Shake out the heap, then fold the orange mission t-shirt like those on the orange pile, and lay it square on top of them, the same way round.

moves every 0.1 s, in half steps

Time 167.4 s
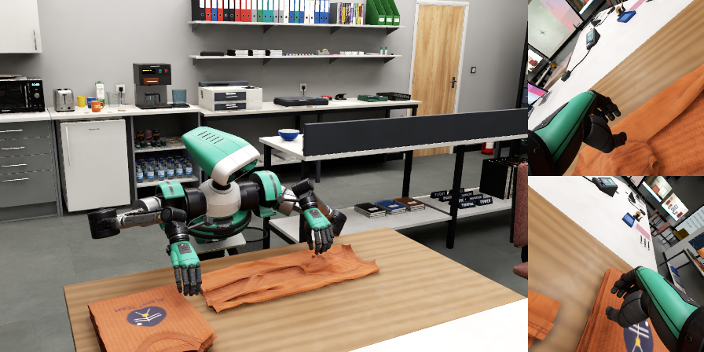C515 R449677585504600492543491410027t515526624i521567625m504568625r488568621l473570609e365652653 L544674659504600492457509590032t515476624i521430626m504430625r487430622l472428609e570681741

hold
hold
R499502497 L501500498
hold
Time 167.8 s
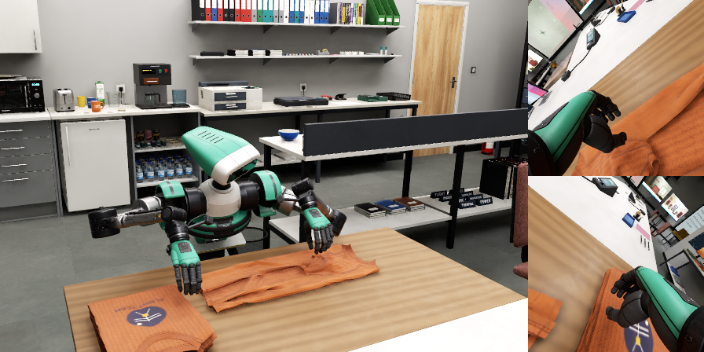C515 R449677586504600492543491410027t515526624i521567625m504568625r488568621l473570609e365652654 L544674660504600492457509590032t515476624i521430626m504430625r487430622l472428609e570681741

hold
hold
hold
R494498520500490500500t500497500i500503500m500503500r500504500l500504500 L487500486500510500500t500503500i500497500m500497500r500497500l501496500e502490496
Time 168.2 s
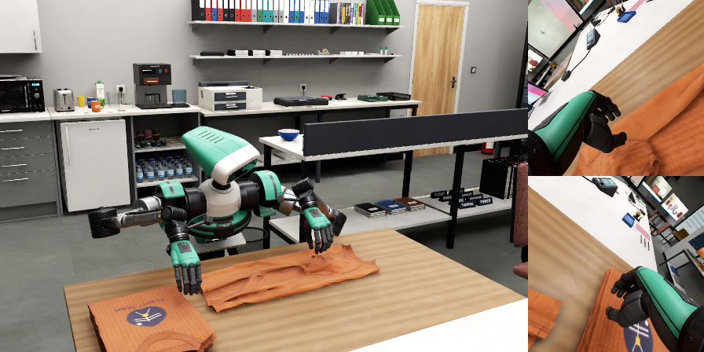C515 R449677586504600492543491410027t515526624i521568625m504568625r488568621l473570609e365652654 L544674660504600492457509590032t515477624i521430626m504430625r487430622l472428609e570681741

R491496540500478500500t500491500i500509500m500509500r500509500l500509500 L474498476503522499500t500509500i500492500m500491500r500491500l501492500e503482490
R486494549500472500500t500489500i500511500m500511500r500511500l500511500 L468498470503528499500i500492500r500491500l501492500e498484481
R488496550502472501500 L466498469502528501500l500494500
R489496548502472501500 L467500467502528501500m500498500
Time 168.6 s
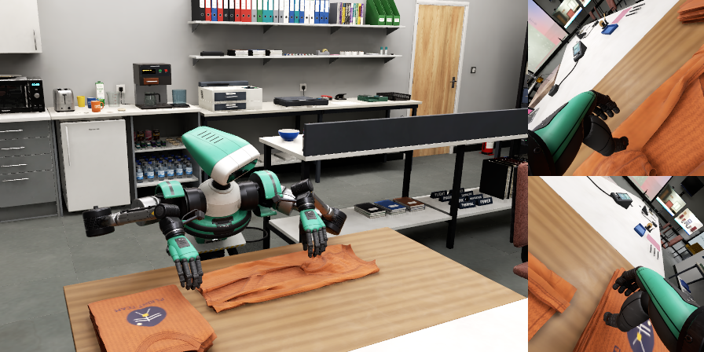C515 R446676595505600493559492420048t515515624i521579625m504579625r488579621l473581609e359652658 L538674653502600493475507597049t515485624i521421626m504421625r487420622l473419609e570678737

R489496548502472501500 L469500468502528501500
R486496549502472501500 L468498470503528499500
R488494550502472501500 L466498469503528499500
R488496550502472501500 L466500469502526501500
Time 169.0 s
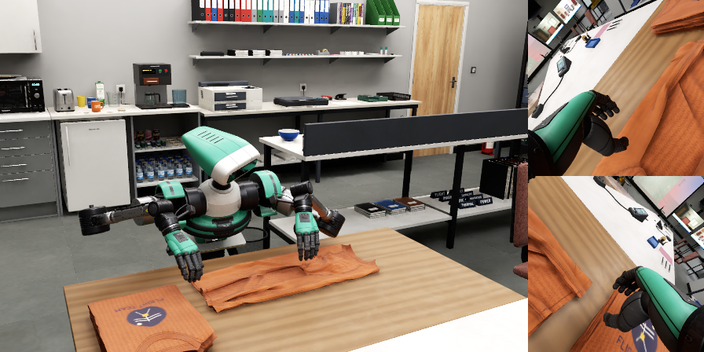C515 R444675605505600495574492433049t515515624i521579625m504579625r488580621l473581609e353653663 L531674647502600495494505600049t515485624i521421626m504421625r487420622l473418609e567678731

R488496550502472501500 L469500468502526501500
R488496550502474501500 L469500468502528501500
R487494547501474503500 L467498467503528499500
R487496547502472501500 L466500469502528501500
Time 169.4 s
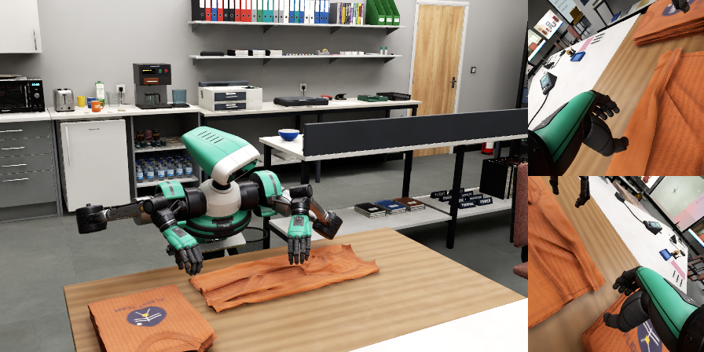C515 R442674615505600496585494448050t515515624i521579625m504579625r488580621l473581609e349654668 L525674640501600497514503599049t515485624i521421626m504421625r487420622l473418609e563678724

R488496550502472501500 L466498469502526501500
R488496550502472501500 L468500470502526501500
R488496550502472501500 L467498467503528499500
R489496548502472501500 L467500467503528499500
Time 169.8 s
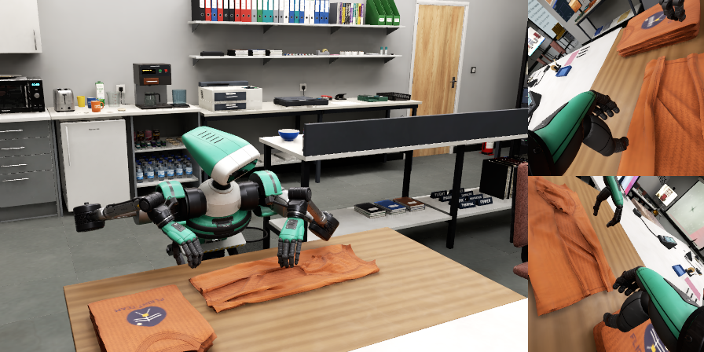C515 R439673625505600498594494466050t515515624i521579625m504579625r488580621l473581609e345654672 L518674634500600499533501595049t515485624i521421626m504421625r487420622l473418609e558676718

R490498546502472501500 L465500468503528499500
R495504540502472501500 L453504469502528501500
R501512534500472500500 L440512467502528501500
R506518528501472498500 L432516465501528498500
